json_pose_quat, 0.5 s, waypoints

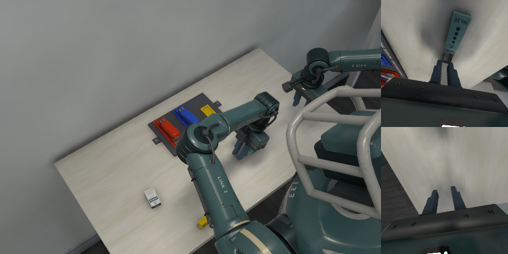R 387 -307 82, 1 2 -100, 100 -1 1, 32. L 393 -48 27, 1 39 -92, -100 1 0, 14. Base. Camera -68 467 1124, 47 -34 -81, -59 -81 -1
{"right": {"position": [0.387, -0.307, 0.082], "rotation": [0.004, -0.711, -0.704, -0.010], "gripper": 0.032}, "left": {"position": [0.393, -0.048, 0.027], "rotation": [0.141, -0.691, 0.696, 0.137], "gripper": 0.014}, "base": [0.000, 0.000, 0.000]}

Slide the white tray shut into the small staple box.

{"left": {"position": [0.392, -0.032, 0.045], "rotation": [0.075, -0.699, 0.707, 0.074], "gripper": 0.030}}
